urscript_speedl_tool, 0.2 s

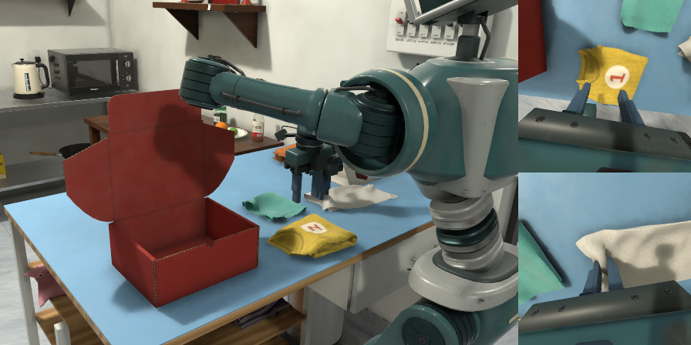R 209 543 1347, 2 100 2, 83 -3 55, 12. L 127 435 1076, 0 100 5, 80 -3 60, 50. Base. Camera 570, 1 33 94, 100 -3 0

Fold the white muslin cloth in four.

speedl(in_tool([0.000, -0.025, 0.004, 0.05, -0.04, 0.00]), a=5) # right
rq_move(179) # right
speedl(in_tool([0.000, 0.000, 0.000, 0.00, 0.00, 0.00]), a=5) # left
rq_move(139) # left
set_base([0.000, 0.000, 0.00])
